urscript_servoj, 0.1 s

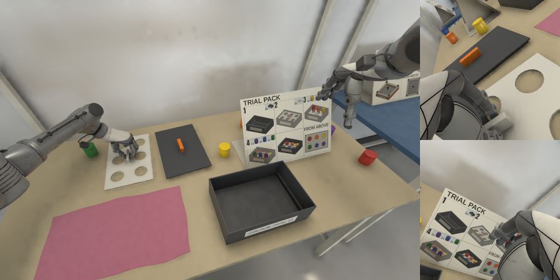R joints 50 82 -21 115 -104 86 -138, 546 -329 380, 0 0 -100, 100 0 0, 104, tips 9 -10 133, 25 112 135, 7 113 135, -11 113 131. L joints 52 47 -49 57 104 -66 -70, 718 343 23, -1 0 -100, -26 97 0, 8, tips 16 -37 134, 26 -61 135, 7 -61 135, -11 -44 71. Torso joints 806. Base. Head -1 44. Camera 139 -3 669, 72 -2 -69, -2 -100 0
servoj([0.8681, 1.4344, -0.3693, 2.0072, -1.8166, 1.4973, -2.4097]) # right
rq_move(0) # right
set_thumb([0.009, -0.010, 0.133]) # right
set_index([0.025, 0.112, 0.135]) # right
set_middle([0.007, 0.113, 0.135]) # right
set_ring([-0.011, 0.113, 0.131]) # right
servoj([0.9048, 0.8140, -0.8582, 0.9927, 1.8198, -1.1528, -1.2216]) # left
rq_move(236) # left
set_thumb([0.016, -0.037, 0.134]) # left
set_index([0.026, -0.061, 0.135]) # left
set_middle([0.007, -0.061, 0.135]) # left
set_ring([-0.011, -0.044, 0.071]) # left
set_torso([0.806])
set_base([0.000, 0.000, 0.0000])
set_head([-0.0243, 0.7635])

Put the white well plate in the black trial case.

servoj([0.9042, 0.8166, -0.8582, 0.9976, 1.8197, -1.1527, -1.2190]) # left
rq_move(255) # left
set_thumb([0.017, -0.052, 0.129]) # left
set_index([0.024, -0.053, 0.132]) # left
set_middle([0.006, -0.053, 0.132]) # left
set_ring([-0.011, -0.044, 0.069]) # left
set_base([0.000, 0.000, 0.0001])
